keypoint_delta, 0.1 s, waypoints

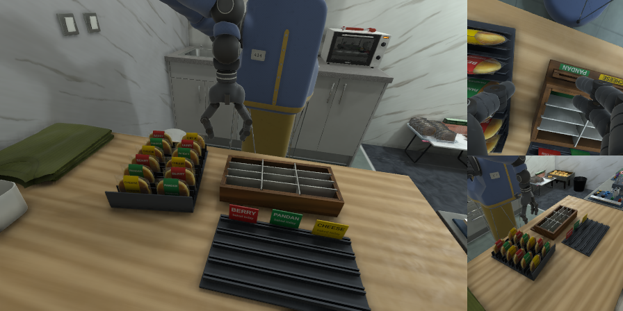R -5 363 651, 4 100 -1, 100 -4 6, 86, tips 0 -55 176, 15 53 178, -15 53 178. Base. Camera 503, 3 57 82, 100 -5 0

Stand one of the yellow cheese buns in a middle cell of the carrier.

R423494540503500503494501500t500500500i500500500m500500500 B500500500
